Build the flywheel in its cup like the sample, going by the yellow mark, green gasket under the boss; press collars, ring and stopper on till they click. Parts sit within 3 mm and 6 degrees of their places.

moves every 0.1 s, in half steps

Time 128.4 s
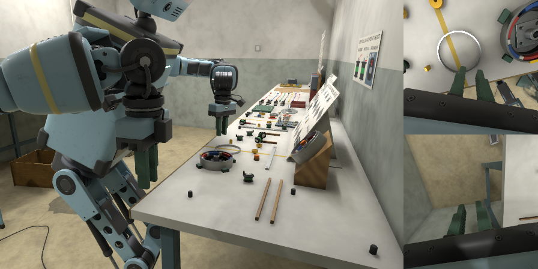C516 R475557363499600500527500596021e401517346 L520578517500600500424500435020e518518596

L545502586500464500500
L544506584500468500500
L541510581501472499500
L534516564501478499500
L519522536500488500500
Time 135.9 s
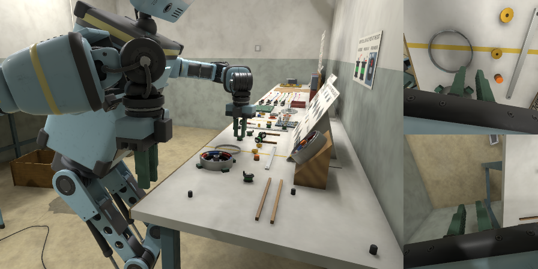C516 R475557363499600500527500596021e401518346 L538578512500600500586499449020e522521590

L539500597501470501500
L539502597500470500500
L539500597501470499500
L539500597501468499500
L538500595501468499500
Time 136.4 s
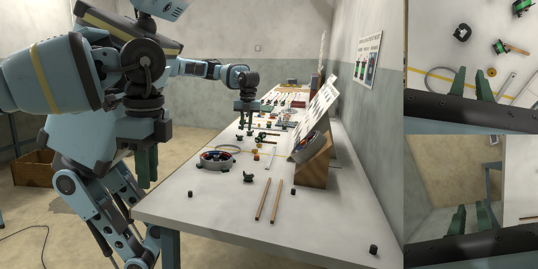C516 R475557363499600500527500596021e401518346 L549578541500600500598500479020e509518607

L539500597500470500500
L539500597500470500500
L538502595501468499500
L540500596501468499500e473490521
L540500596501472501500e479490516
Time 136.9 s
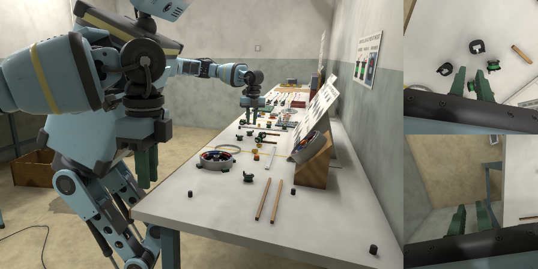C516 R475557363499600500527500596021e401518346 L559578565500600500600500506020e499517616

L540500598501472501500e484492512
L538500598501472499500
L538500598501472499500
L539500597501474499500
L540500598501476499500
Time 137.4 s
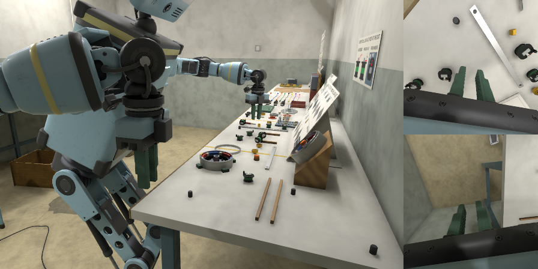C516 R475557363499600500527500596021e401518346 L570578595500600500594500534020e497516617

L539502597501478499500
L538506593501480499500
L535512584503482500500
L524520559503488500500
L514524530501494499500
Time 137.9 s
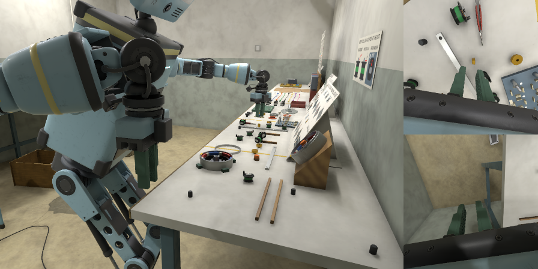C516 R475557363499600500527500596021e401518346 L579581617500600500586500550020e503518613

L507514510
L501504501
hold
hold
L499508499500490500500
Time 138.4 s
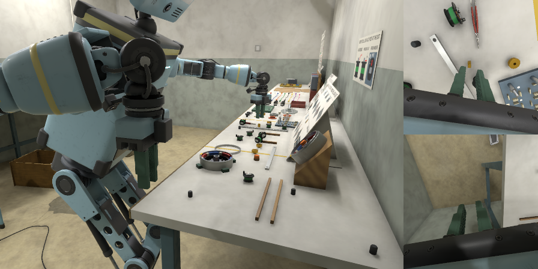C516 R475557363499600500527500596021e401518346 L580583619500600500586500551020e503518612

L497516497500478500500
L499528496500472500500
L499538496500472500500
L499538499500482500500
L500528500500492500500
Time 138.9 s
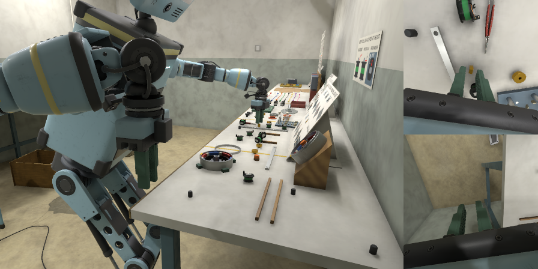C516 R475557363499600500527500596021e401518346 L579590618500600500574500568020e504521612

L500514500
hold
L500500500
hold
L500500500500502500479
hold
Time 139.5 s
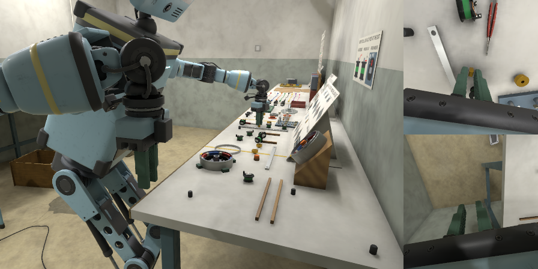C516 R475557363499600500527500596021e401518346 L580592618500600500573500568008e504522611

L500500500
hold
L500498500
L500486500
L500472500
L500460500e495478507
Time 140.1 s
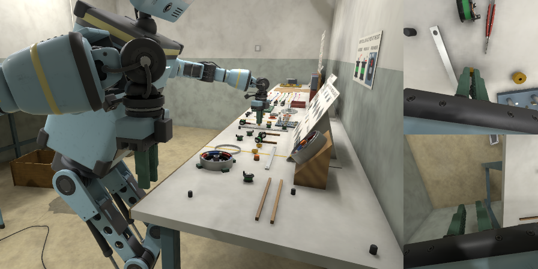C516 R475557363499600500527500596021e401518346 L580589618500600500573500568006e504521612

L499450496
L491442475499502501500
L481444452499504501500
L471460426500508500500
L464480409500510500500
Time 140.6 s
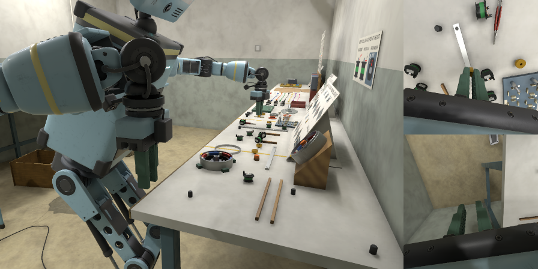C516 R475557363499600500527500596021e401518346 L577576611500600500574500567006e499515616

L460494402499510501500
L461500400499510501500
L460502399499512501500
L460502399499514501500e507494496
L460500399499514501500e512496492
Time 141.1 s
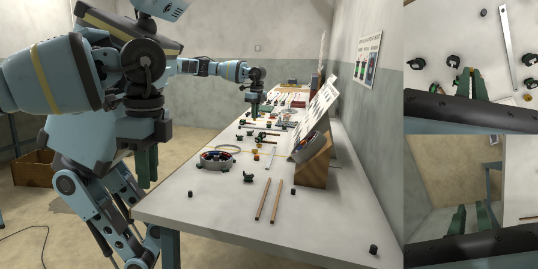C516 R475557363499600500527500596021e401518346 L565575582500600501582499557006e497515618

L460500399499514501500e516504488
L461502400499514501500e522506483
L460502402499514501500e529502479
L460500402499514501500e532502476
L458500400499514501500
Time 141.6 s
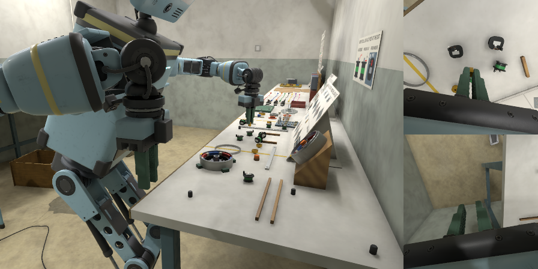C516 R475557363499600500527500596021e401518346 L554575554500600500589500546006e504516613

L461498400499514501500
L461500400499514501500
L461500400500514500500
L460500402500514500500
L460500402500514500500
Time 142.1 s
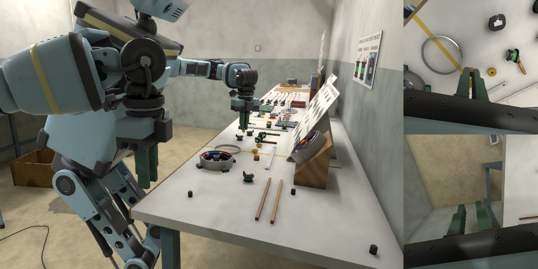C516 R475557363499600500527500596021e401518346 L543575527500600500594500534006e516519599

L462500402499514501500e548504427
L461500400499512501500e545502422
L461500403499512499500
L461502403499512499500
L461504403499510501500
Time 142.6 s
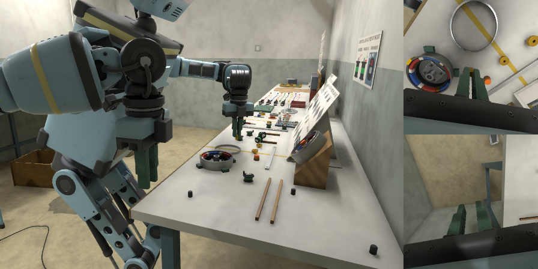C516 R475557363499600500527500596021e401517346 L534575502500600500597500523006e528521577

L464514409499508501500
L469528421500508500500
L480534451
L491532481499502499500
L497520497
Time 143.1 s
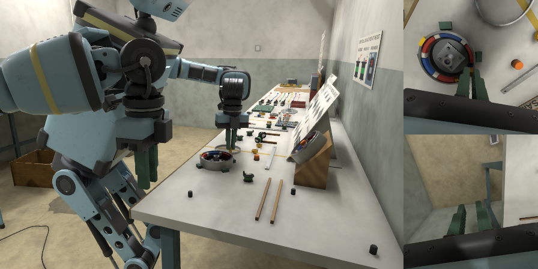C516 R475557363499600500527500596021e401517346 L526582483500600500599500517006e532526560

hold
hold
L500500500
hold
L501502501
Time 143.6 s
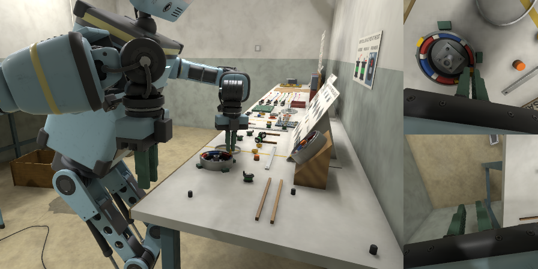C516 R475557363499600500527500596021e401517346 L526583483500600500599500516006e532526560

L501506501
L501512501501502501500
L500518500
L500518500500500500500e500502500
L499516501
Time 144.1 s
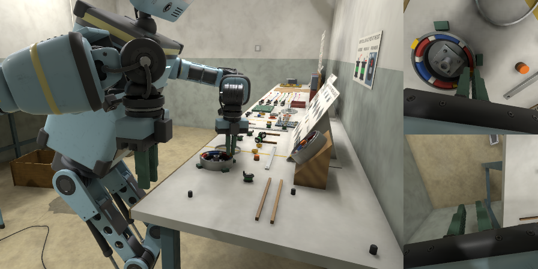C516 R475557363499600500527500596021e401518346 L526587483500600500599500516006e531528560

hold
L500502500
L500502500
hold
R500500500500500500503 L500502500500500500515
L500502500500500500514
hold
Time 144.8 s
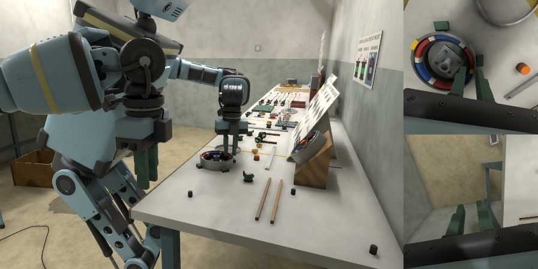C516 R475557363499600500527500596024e401518346 L526587483500600500599500516020e531528560

hold
R503500500 L500498500
R514502501499502499500 L500486500
R531506502 L500470506
R558512502500504497500 L497458530
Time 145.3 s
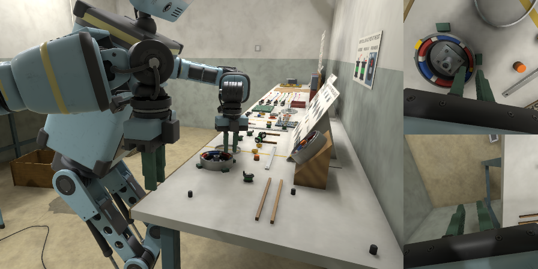C516 R480558364500600500528500596024e404516345 L526583484500600500599500516020e532526561

R581518503497508494500 L491450556
R595520503496510493500 L489458580
R599520502496510490500 L485470594
R602520502495512488500 L484476601
R602520502494512487500 L485478600
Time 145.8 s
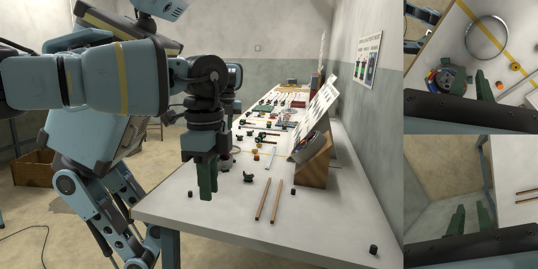C516 R503563365507600497536501593024e427510340 L522574505500600500599500516020e526520583

R603520501494512487500 L485480600
R602520502494514487500 L484482601e437476597
R603520501494514487500e583486508 L484480601
R602520499494514487500e587486516 L485480600
R602516499494514487500e583490520 L485480600
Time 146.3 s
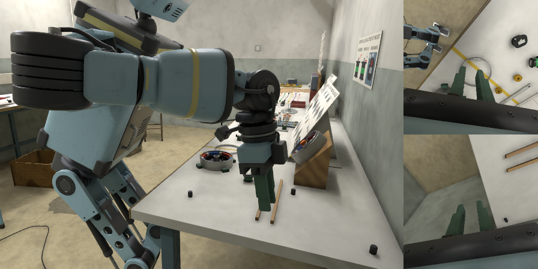C516 R532569365517598490548501588024e451506342 L518569533500600500599500516020e507515610

R602518499494514487500e581500524 L485480600
R603518501492514485500e585498531 L485480600
R603520501492512488500 L484482601
R602518499492512488500 L485480600
R602520499492512488500 L486482601
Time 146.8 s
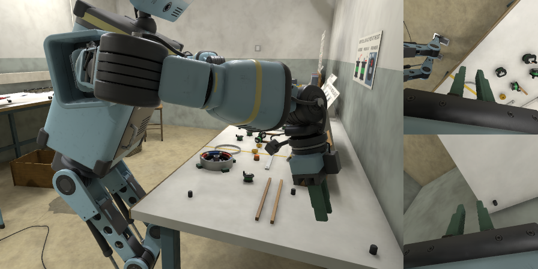C516 R562575366526595481559500581024e474507351 L513563564500600500599500516020e475510628

R596522499492510491500 L486482601500500500500
R584528500493508493500 L484480601
R557528500 L485480597e401498506
R530524497497502497500 L487482590e416504500
R511514498e508500509 L490488566
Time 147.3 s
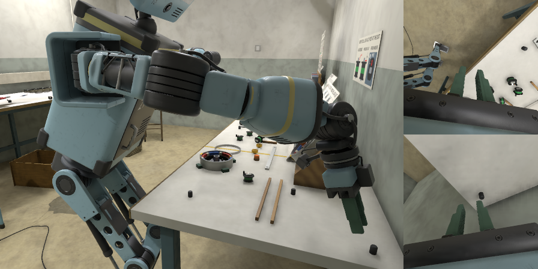C516 R578582367528593476563501577024e489512362 L509558590500600499599500516020e446508631

L494492541
L499496520
hold
L500500500
hold
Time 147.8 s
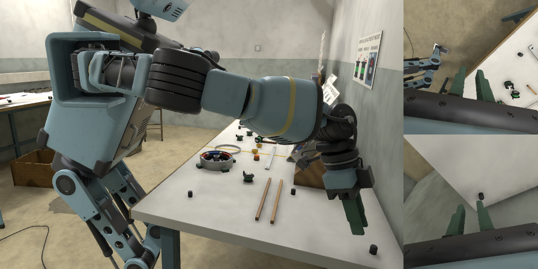C516 R578582367529593476563501577024e489511363 L509557593500600500599500516020e441508631

R501500499
R511502501
R524506503
R541518501500500497500
R551528503
